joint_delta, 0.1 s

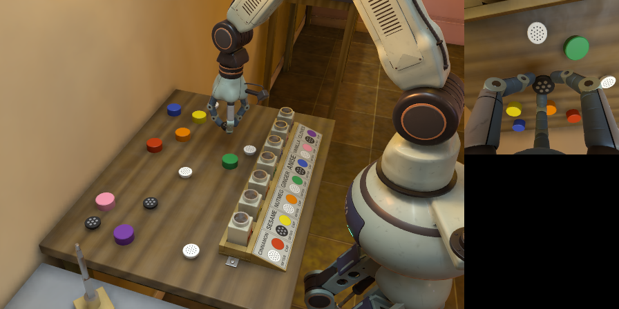R joints 28 24 114 6 35 -69, 381 -210 927, 1 0 -100, 81 59 1, 28, tips 0 -19 146, 20 12 146, -21 12 146. Torso joints 289. Base. Camera 351 750 1570, 1 -79 -61, -100 -5 4

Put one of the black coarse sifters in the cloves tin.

R557459554504493409485t500514493i481490490m518490490 B500500500
